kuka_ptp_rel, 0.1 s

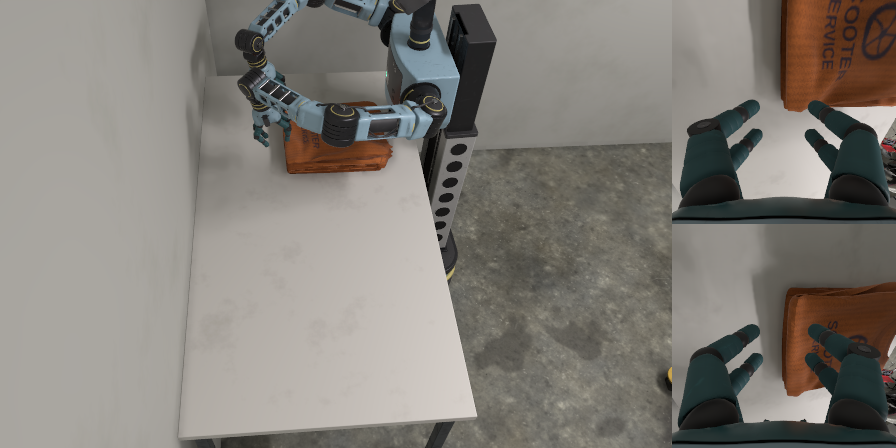R joints 111 19 -114 73 -56 90 47, 495 -95 151, -24 0 -97, -97 0 24, 49, tips 19 -33 131, 19 33 131, -19 33 131, -19 -33 131. L joints 105 21 -105 74 -63 94 -130, 494 95 151, -24 0 -97, -97 0 24, 50, tips 18 33 131, 19 -33 131, -19 -33 131, -19 33 131. Torso joints 632. Base. Camera 527 1468 1492, -10 -60 -79, -99 13 3

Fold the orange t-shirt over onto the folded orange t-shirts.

R: PTP_REL {A1 0.21, A2 0.23, A3 0.00, A4 0.45, A5 -0.11, A6 -0.17, A7 0.18}
R: GRIP(52.0)
R: SET_thumb({thumb_x 0.0, thumb_y -3.4, thumb_z 0.0})
R: SET_index({index_x 0.0, index_y 3.3, index_z 0.1})
R: SET_middle({middle_x 0.0, middle_y 3.8, middle_z 0.0})
R: SET_ring({ring_x 0.0, ring_y -2.5, ring_z 0.2})
L: PTP_REL {A1 0.08, A2 0.05, A3 0.03, A4 0.09, A5 0.04, A6 0.06, A7 0.05}
L: GRIP(52.2)
L: SET_thumb({thumb_x 0.0, thumb_y 2.9, thumb_z 0.1})
L: SET_index({index_x 0.0, index_y -3.3, index_z 0.0})
L: SET_middle({middle_x 0.0, middle_y -3.3, middle_z -0.1})
L: SET_ring({ring_x 0.0, ring_y 2.9, ring_z 0.2})
